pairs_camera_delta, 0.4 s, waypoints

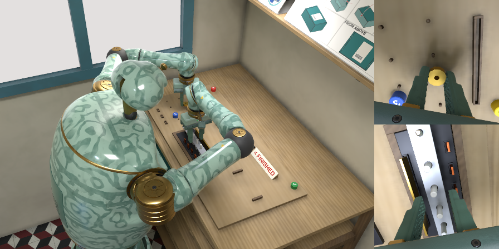R 33 51 1488, -1 77 64, -91 26 -32, 35. L -6 -96 1702, -3 76 65, 100 -3 8, 22. Base. Camera 1080, 2 -76 -65

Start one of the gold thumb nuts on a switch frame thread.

R: position x=+77 y=+16 z=-62 rotation rx=+0.4 ry=+0.2 rz=+0.5 | L: position x=+25 y=+39 z=-111 rotation rx=-0.6 ry=+14.1 rz=+12.4 grip=-22 | base forward=+0 left=+0 turn_left=+0.0
